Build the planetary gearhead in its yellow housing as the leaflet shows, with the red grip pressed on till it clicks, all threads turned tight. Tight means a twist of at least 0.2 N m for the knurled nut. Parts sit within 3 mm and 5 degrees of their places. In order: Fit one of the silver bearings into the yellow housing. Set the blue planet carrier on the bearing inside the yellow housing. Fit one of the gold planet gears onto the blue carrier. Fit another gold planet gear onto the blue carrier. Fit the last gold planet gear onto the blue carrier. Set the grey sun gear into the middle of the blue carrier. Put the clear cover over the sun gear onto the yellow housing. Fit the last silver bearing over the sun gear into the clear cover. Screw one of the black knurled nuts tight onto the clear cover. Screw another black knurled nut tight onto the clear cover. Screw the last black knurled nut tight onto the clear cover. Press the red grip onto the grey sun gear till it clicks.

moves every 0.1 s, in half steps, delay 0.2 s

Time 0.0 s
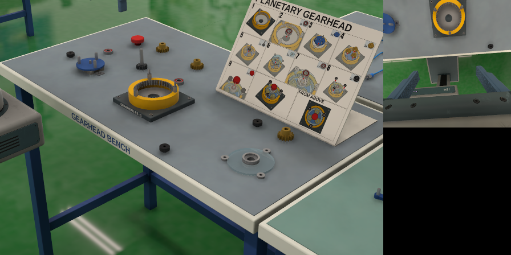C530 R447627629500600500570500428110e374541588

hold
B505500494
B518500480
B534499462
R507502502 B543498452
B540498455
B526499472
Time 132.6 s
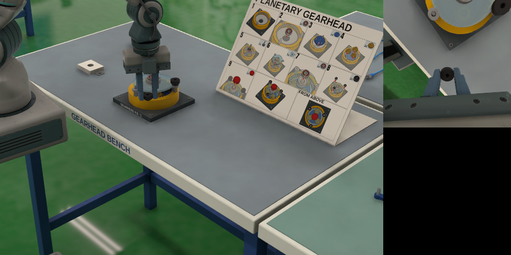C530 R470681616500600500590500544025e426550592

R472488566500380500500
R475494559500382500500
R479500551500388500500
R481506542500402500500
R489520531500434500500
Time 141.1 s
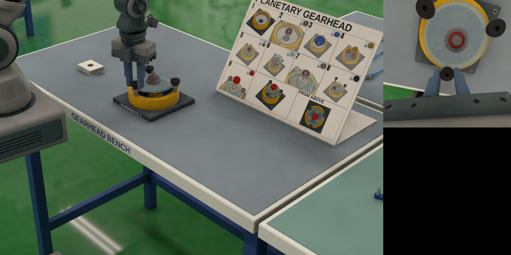C530 R461686637500600500576500435025e424551613

R501502502503632500500
R501502502503632500500
R501502502503632500500
R501502502503632500500
R501502502503632500500
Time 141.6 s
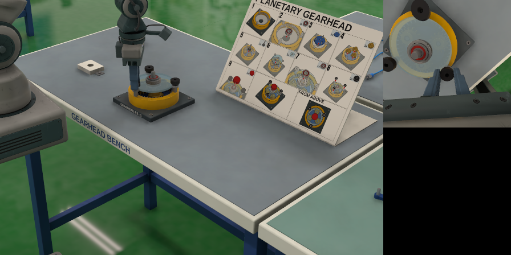C530 R461687637500600499486499401025e421552620

R501502502502632499500
R500502500502632499500
R500502500502632499500e485506526
R500502500502632499500
R500502500502632499500
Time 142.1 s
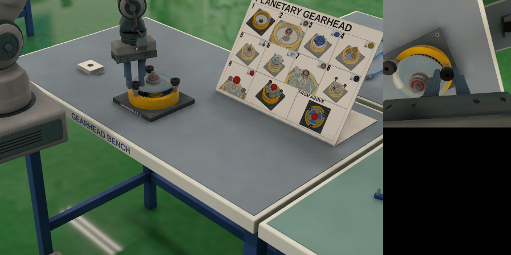C530 R461687637500600499402499480025e416553629

R500502500502624499500
R500500500502582499500
R500500500502536499500
hold
hold
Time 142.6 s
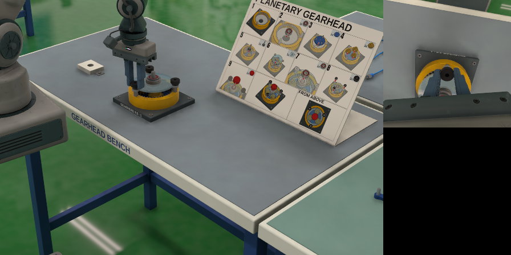C530 R461687637499600500417500556025e413555635

R500500500499452498513
R500500500499402498500
R500500500500372500500
R502500499500372500500
R500500500500372500500
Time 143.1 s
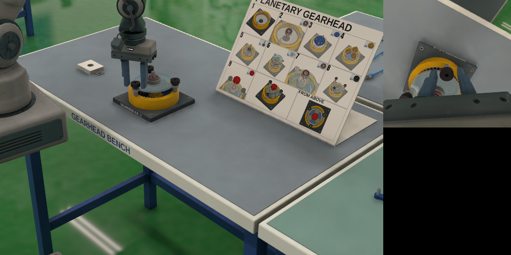C530 R461687637500600500402500518038e414554633

R500500500500370500500
R500500500500370500500
R502500499500372500500
R500500500500372500500
R500500500500370500500
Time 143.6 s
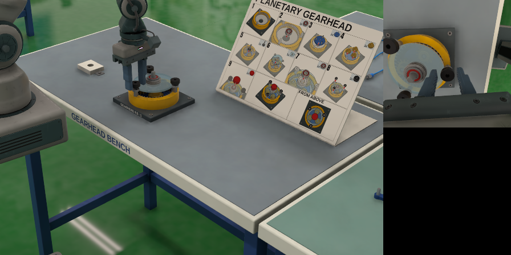C530 R461687637500600500441500420038e419552624

R500500500500370500500
R500500500499372498500
R500500500499372498500
R500500500500372500500
R499500498500370500500
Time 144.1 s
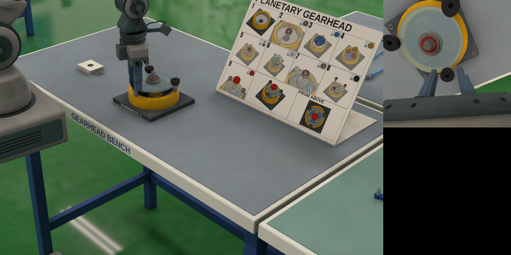C530 R461687637500600500556500417038e423552615

R499500498500370500500
R500500500499370498500
R500500500499372498500
R500500500500372500500
R500500500498372501500
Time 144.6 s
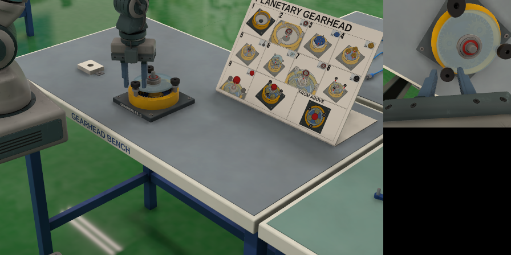C530 R461687637500600500600500503038e427552609

R502500499500372500500
R500500500500372500500
R499500498500370500500
R500500500499386498463
R500500500500470500500
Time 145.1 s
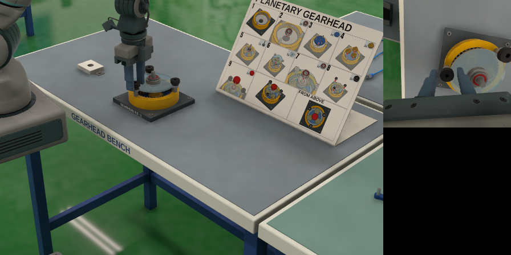C530 R461687637500600500531500595038e433554598

R500500500500562500500
R500500500500618500500
R500500500500630500500
R500500500500632500500
R500500500500630500500
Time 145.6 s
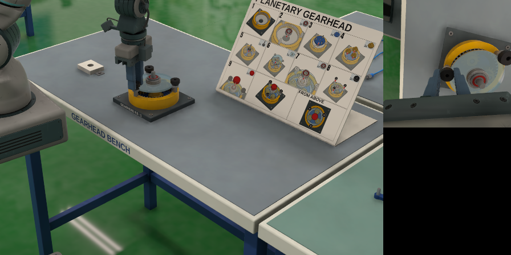C530 R461687637500600500557500582025e432554600

R500500500502630499500
R500500500503628500500
R500500500502628499500
R500500500500628500500
R500500500500630500500
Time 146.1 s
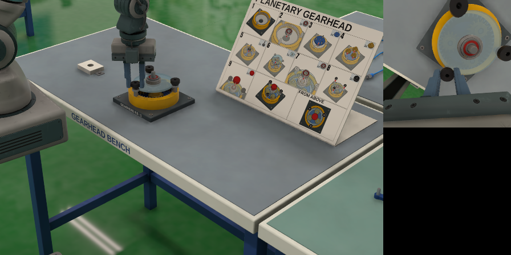C530 R461687637500600500596500474025e426552610

R501500502500630500500
R501500502501630502500
R501500502503628500500
R501500502503628500500
R501500502503630500500
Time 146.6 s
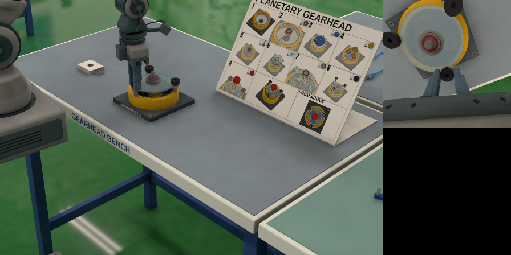C530 R461687637500600500529500404025e423552617

R501500502502630499500
R501500502502630499500
R501500502502628499500
R500500500502628499500
R500500500502628499500
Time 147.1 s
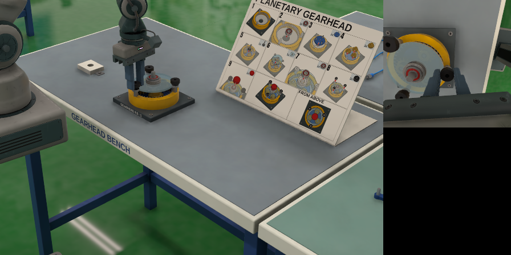C530 R461687637500600499427499432025e418552625

R500500500502630499500
R500500500502630499500
R500500500502622499500
R500500500502580499500
hold
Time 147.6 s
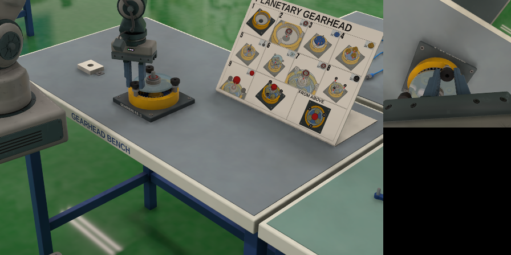C530 R461687637499600500411499545025e413555635

hold
hold
R500500500499450498513
R500500500499400498500
R500500500499372498500
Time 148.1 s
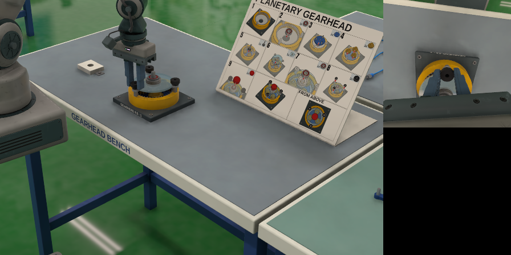C530 R461687637499600500417499556025e412555637

R500500500500370500500
R500500500500370500500
R500500500500372500500
R500500500500372500500
R500500500500372500500
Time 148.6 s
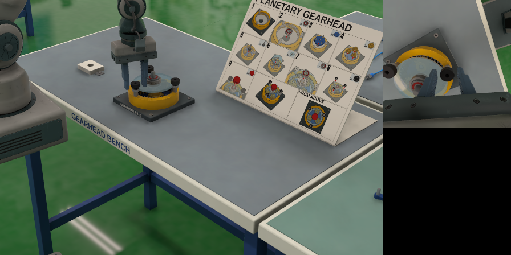C530 R461687637500600500412500453038e417553628

R502498499500370500500
R500498500500370500500
R500500500499370498500
R500500500499372498500
R500500500500372500500
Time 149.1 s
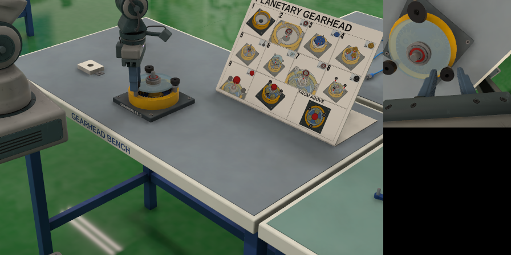C530 R461687637500600500503500400038e421552620

R500500500498372501500
R500500500500370500500
R500500500499370498500
R499500498499372498500
R499500498499372498500
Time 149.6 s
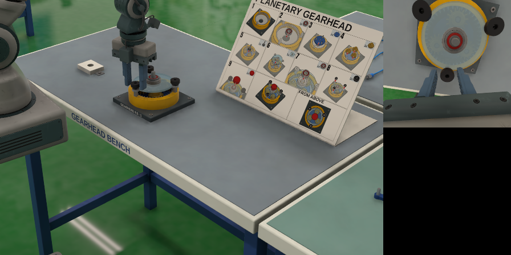C530 R461687637500600500591500459038e425552612

R500500500500372500500
R500500500500372500500e527508459
R500500500500370500500
R500500500499370498500
R500500500499372498500
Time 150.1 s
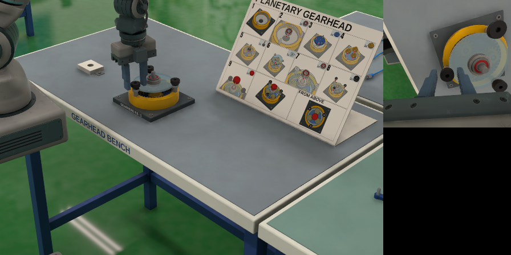C530 R461687637500600500577500564038e430553604

R500500500500388500462
R500500500500470500500
R503500500500562500500
R503500500500618500500
R500500500501632502500
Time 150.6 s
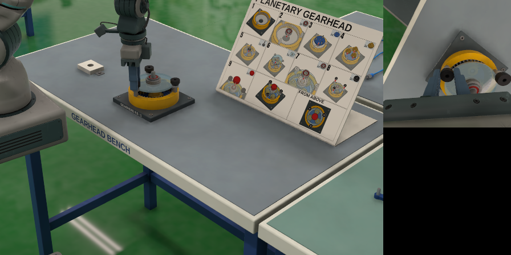C530 R461687637500600500517500599025e434555596

R502500499501632502500
R502500499500632500500
R502500499500630500500
R502500499500630500500
R500500500500630500500
